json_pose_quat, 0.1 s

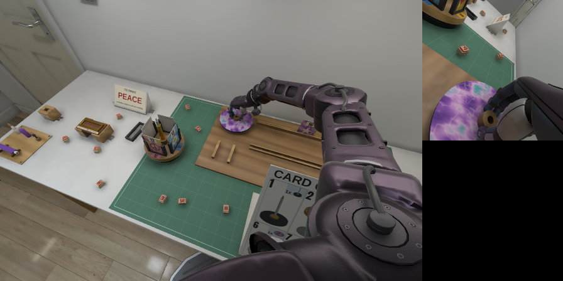R 563 -367 844, 0 0 -100, 84 54 0, 18, tips 13 23 105, 20 53 105, 5 54 106, -8 34 52, -17 33 47. Base. Head -26 54. Camera 117 -35 1428, 53 -25 -81, -44 -90 0
{"arm": {"position": [0.563, -0.367, 0.844], "rotation": [0.001, -0.479, -0.878, -0.001], "gripper": 0.018, "thumb": [0.013, 0.023, 0.105], "index": [0.020, 0.053, 0.105], "middle": [0.005, 0.054, 0.106], "ring": [-0.008, 0.034, 0.052], "little": [-0.017, 0.033, 0.047]}, "base": [0.000, 0.000, 0.000], "head": [-0.451, 0.940]}

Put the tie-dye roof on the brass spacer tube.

{"arm": {"position": [0.564, -0.366, 0.871], "gripper": 0.003, "thumb": [0.013, 0.034, 0.103], "index": [0.019, 0.049, 0.104], "middle": [0.005, 0.048, 0.104], "ring": [-0.008, 0.034, 0.050]}, "head": [-0.449, 0.939]}
